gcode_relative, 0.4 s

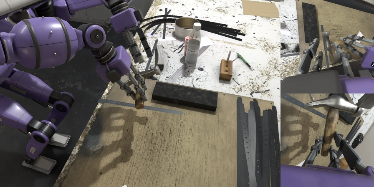R 688 -139 158, 52 10 -85, 82 23 53, 30. L 662 -4 208, 51 -33 -79, 10 -89 44, 48. Camera 854 -708 740, -19 68 -70, 96 27 0

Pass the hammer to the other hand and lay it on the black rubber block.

T1 G91 G1 X-0.1 Y0.3 Z-0.1 A0.1 B-0.1 C0.2 S0.0
T2 G91 G1 X9.6 Y-5.2 Z-14.9 A-0.6 B0.3 C-0.1 S48.5
